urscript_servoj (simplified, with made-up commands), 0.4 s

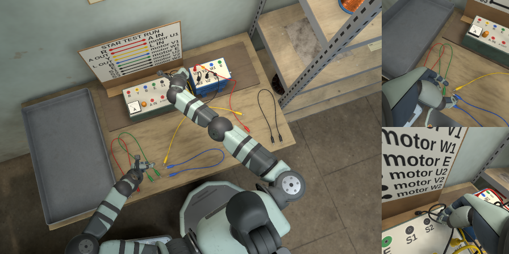R joints 89 -11 34 18 57 -15 38, 720 -156 964, 36 26 -90, 31 -94 -15, 0, tips 13 34 105, 14 43 105, 5 37 54, -8 35 48. L joints 133 45 31 128 31 2 44, 428 150 1010, -7 -75 -65, -56 -51 65, 18, tips 12 -18 104, 13 -61 105, 6 -36 62, -8 -34 55. Torso joints 814. Base. Camera 206 81 2268, 20 -13 -97, -54 -84 0
right: servoj([1.5500, -0.1884, 0.5909, 0.3117, 0.9974, -0.2655, 0.6616])
right: rq_move(255)
right: set_thumb([0.013, 0.034, 0.105])
right: set_index([0.014, 0.043, 0.105])
right: set_middle([0.005, 0.037, 0.054])
right: set_ring([-0.008, 0.035, 0.048])
left: servoj([2.3271, 0.7772, 0.5374, 2.2353, 0.5371, 0.0349, 0.7629])
left: rq_move(199)
left: set_thumb([0.012, -0.018, 0.104])
left: set_index([0.013, -0.061, 0.105])
left: set_middle([0.006, -0.036, 0.062])
left: set_ring([-0.008, -0.034, 0.055])
set_torso([0.814])
set_base([0.000, 0.000, 0.0000])

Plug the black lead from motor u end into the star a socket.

right: servoj([1.5895, -0.2141, 0.4659, 0.3187, 0.9764, -0.3889, 0.7295])
right: rq_move(254)
right: set_thumb([0.014, 0.051, 0.099])
right: set_index([0.017, 0.027, 0.099])
right: set_middle([0.005, 0.038, 0.053])
left: servoj([2.3282, 0.7773, 0.5379, 2.2357, 0.5378, 0.0342, 0.7636])
left: set_ring([-0.008, -0.033, 0.055])
set_base([0.000, 0.000, 0.0004])
